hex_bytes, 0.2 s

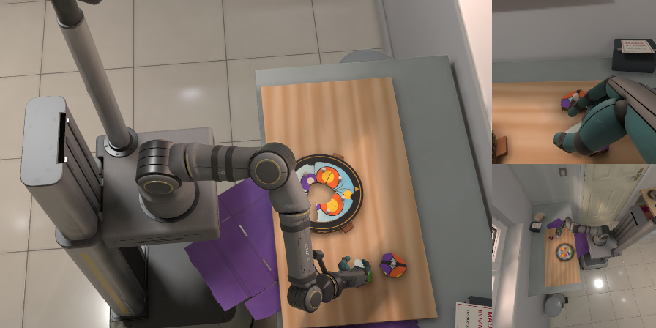R 221 1669 553, 17 66 73, 97 1 -23, 16, tips 13 20 104, 12 59 106, 5 37 62. Base. Camera 2503, -3 90 44, 100 3 0

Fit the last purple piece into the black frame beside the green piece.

73E8987828DE7FC72DCD7800800800800800800800800800800800800
